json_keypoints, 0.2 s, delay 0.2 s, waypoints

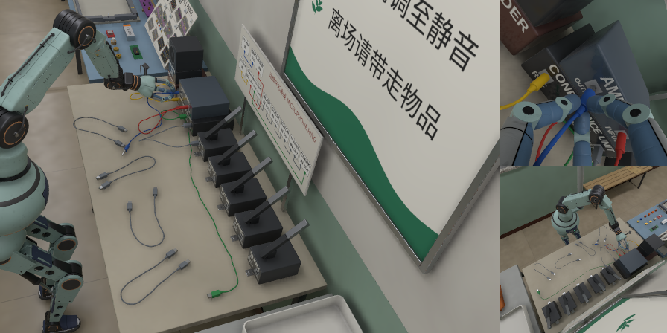R 587 323 106, 91 1 -41, 21 -86 46, 8, tips 0 -13 147, 9 7 146, -11 4 147. Base. Camera 127 -1348 1358, 34 64 -69, 93 -36 13
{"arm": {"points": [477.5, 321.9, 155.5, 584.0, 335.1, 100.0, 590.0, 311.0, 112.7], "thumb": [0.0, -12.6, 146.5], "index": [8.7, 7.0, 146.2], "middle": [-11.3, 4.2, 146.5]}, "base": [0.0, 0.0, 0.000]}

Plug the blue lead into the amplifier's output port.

{"arm": {"points": [494.6, 322.7, 156.7, 602.5, 332.0, 104.1, 606.6, 314.7, 113.2], "thumb": [0.0, -6.0, 143.6], "index": [4.2, 1.0, 143.5], "middle": [-2.0, 1.3, 143.0]}, "base": [0.6, 0.1, -0.001]}
